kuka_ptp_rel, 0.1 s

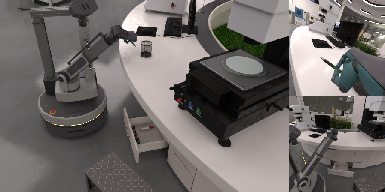R joints -48 134 222 62 -108 -25, 249 491 868, -43 12 -89, -36 88 29, 0, tips 18 38 103, 19 56 103, 7 33 70, -8 29 64, -17 31 57. Torso joints 23. Camera 1891 138 1632, -77 22 -60, 25 97 4

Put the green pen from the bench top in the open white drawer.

PTP_REL {A1 4.15, A2 -0.29, A3 -8.1, A4 4.69, A5 -0.08, A6 0.06}
GRIP(0.2)
